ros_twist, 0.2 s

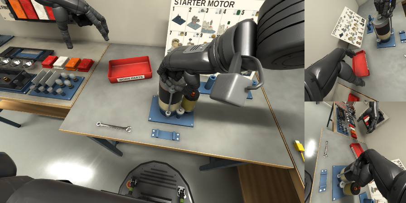R 348 3 1018, 6 10 -99, 50 86 11, 0, tips 16 34 106, 19 55 107, 7 43 68, -10 41 60, -22 40 54. L 458 276 1064, 0 -1 -100, -57 82 -1, 94, tips 15 8 124, 24 -101 125, 6 -102 125, -10 -41 66, -21 -39 59. Base. Camera 139 14 1266, 53 12 -84, 17 -98 -3

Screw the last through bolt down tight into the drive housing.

right_twist: {linear: {x: 0.000, y: -0.005, z: 0.002}, angular: {x: 0.02, y: 0.00, z: -1.64}}
right_gripper: {position: 0.000}
right_thumb: {thumb_x: 0.005, thumb_y: 0.000, thumb_z: -0.003}
right_index: {index_x: 0.000, index_y: 0.000, index_z: 0.000}
right_middle: {middle_x: 0.000, middle_y: 0.000, middle_z: 0.006}
right_ring: {ring_x: 0.000, ring_y: -0.002, ring_z: 0.006}
right_little: {little_x: -0.002, little_y: 0.000, little_z: 0.005}
left_twist: {linear: {x: 0.000, y: 0.000, z: 0.000}, angular: {x: 0.00, y: 0.00, z: 0.00}}
left_gripper: {position: 0.094}
left_thumb: {thumb_x: 0.000, thumb_y: 0.000, thumb_z: 0.000}
left_index: {index_x: 0.000, index_y: 0.000, index_z: 0.000}
left_middle: {middle_x: 0.000, middle_y: 0.000, middle_z: 0.000}
left_ring: {ring_x: 0.000, ring_y: 0.000, ring_z: 0.000}
left_little: {little_x: 0.000, little_y: 0.000, little_z: 0.000}
cmd_vel: {linear: {x: 0.000, y: 0.000}, angular: {z: 0.00}}
